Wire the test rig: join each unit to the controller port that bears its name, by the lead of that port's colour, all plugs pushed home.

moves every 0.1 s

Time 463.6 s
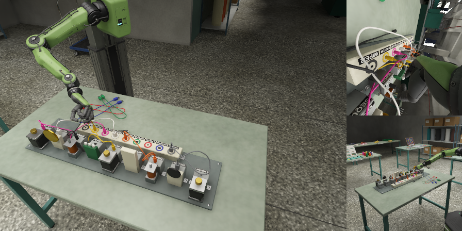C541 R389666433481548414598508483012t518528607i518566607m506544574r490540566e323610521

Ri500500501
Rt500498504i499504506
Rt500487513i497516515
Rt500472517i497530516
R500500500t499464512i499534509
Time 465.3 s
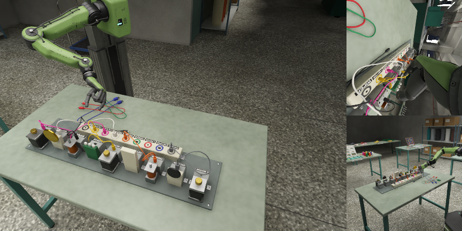C541 R401660458477554419597509478031t515516625i515579626m506544574r490540566e324599517

R500540543517497496500t500509500i500488500
R495546538519498495500t500508500i500488500
R491547534519499494500t500509500i500488500
R489541527517499495500t500510500i501487500
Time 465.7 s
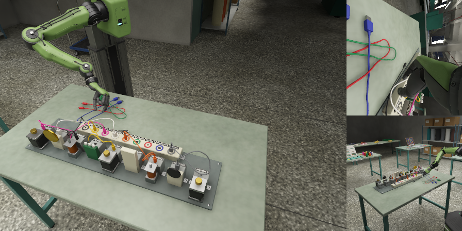C541 R399680474484575436598507483013t515526625i515565626m506544574r490540566e322600519

R490531521513500496500t500511500i500494500
R494517512508500498500t500504500i500495500
Rt500505500
Rt500505498i501493498
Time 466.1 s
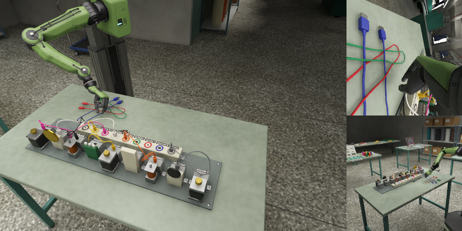C541 R397686479486581444599506484002t515534625i516558626m506544574r490540566e321601521

Rt501516495i503484494m500500497r500500497
Rt500501500i500501500m500499500r500500499 B501500500
Ri499505501m500500501r500500501 B508500500
Ri499506502m500500502r500500502 B520500500
